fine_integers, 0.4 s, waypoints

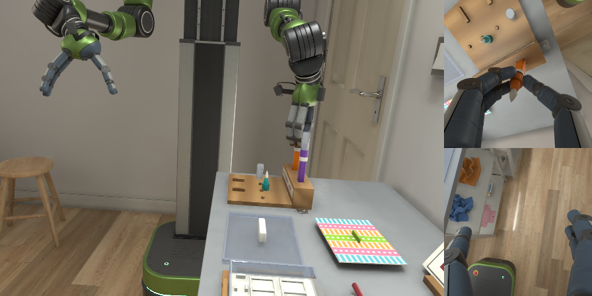R 581 -285 223, 54 13 -83, 19 -98 -3, 126, tips 0 -75 146, 12 74 147, -12 74 147. L 581 246 126, 9 -7 -99, -79 60 -11, 7, tips 0 13 145, 12 -11 146, -12 -11 146. Base. Camera 1399 35 330, -96 3 -28, 1 100 6
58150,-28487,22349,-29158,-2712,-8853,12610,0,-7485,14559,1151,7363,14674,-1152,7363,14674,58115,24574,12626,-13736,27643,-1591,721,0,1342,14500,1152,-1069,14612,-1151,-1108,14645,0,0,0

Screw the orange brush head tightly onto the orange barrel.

58147,-28473,22334,-29158,-2712,-8849,12610,0,-7483,14560,1151,7360,14675,-1152,7360,14675,58223,24651,12645,1320,31398,-1628,0,0,683,14206,1152,-567,14394,-1151,-391,14373,-12,-19,-4
